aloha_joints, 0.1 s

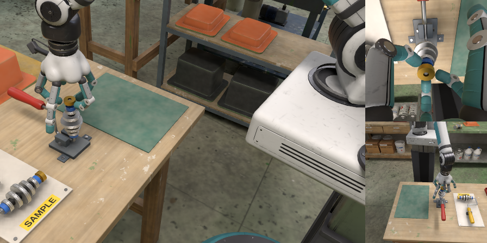R joints -27 45 90 0 45 167, 589 273 151, 0 0 -100, -76 -65 0, 32, tips 0 -24 132, 92 -30 144, 14 19 132, -14 20 132, -91 -30 144. Torso joints 815. Base. Camera 28 708 709, 37 -66 -65, -81 -57 12
[-0.476, 0.784, 1.566, -0.002, 0.787, 2.910, 0.21, 0.000, -0.024, 0.132, 0.092, -0.030, 0.144, 0.014, 0.019, 0.132, -0.014, 0.020, 0.132, -0.091, -0.030, 0.144, 0.815, 0.000, 0.000, 0.000]

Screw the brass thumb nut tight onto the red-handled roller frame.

[-0.476, 0.784, 1.567, -0.002, 0.789, 2.752, 0.21, 0.000, -0.024, 0.132, 0.103, -0.034, 0.137, 0.015, 0.020, 0.132, -0.015, 0.021, 0.132, -0.104, -0.034, 0.137, 0.815, 0.000, 0.000, 0.000]
